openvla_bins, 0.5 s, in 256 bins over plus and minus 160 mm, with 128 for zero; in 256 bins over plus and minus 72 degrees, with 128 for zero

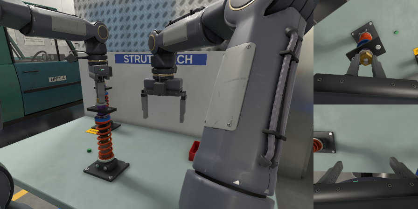R 21 38 593, 1 96 27, 95 8 -32, 110. L -204 -23 677, 1 96 27, -49 -23 84, 26. Base. Camera 455, -1 -96 -27

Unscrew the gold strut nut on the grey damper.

128 128 128 128 128 128 255 128 128 128 128 128 128 88 128 128 128
